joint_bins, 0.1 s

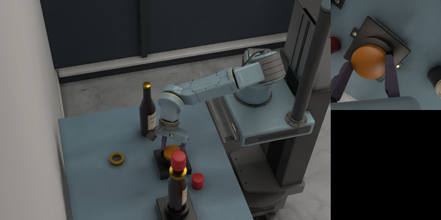R joints 105 -48 110 101 49 71 92, 524 314 88, 20 26 -95, 76 -65 -2, 59. Torso joints 497. Base. Camera 799 1409 1506, -17 -66 -74, -97 24 0

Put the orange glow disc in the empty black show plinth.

128 127 129 129 130 127 127 173 128 128 128 128
